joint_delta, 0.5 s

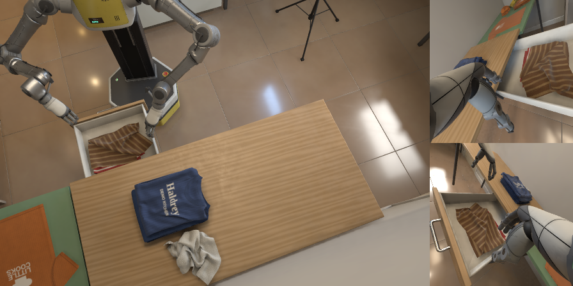R joints 20 55 -23 128 60 -72 6, 544 -254 952, 0 0 -100, 70 72 0, 56, tips 13 15 134, 25 86 135, 7 87 135, -11 87 132. L joints 76 60 -108 111 27 -29 75, 625 167 892, 0 -1 -100, -83 56 0, 104, tips 9 10 133, 24 -108 136, 7 -112 135, -11 -113 131. Torso joints 774. Base. Camera 1314 397 2459, -33 5 -94, 14 99 0

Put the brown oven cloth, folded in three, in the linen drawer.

R499501501500501501499499t500501500i500500500m500499500r499500500 L501499500501500498500501t500500500i500496499m500500500r500500500 B494543466
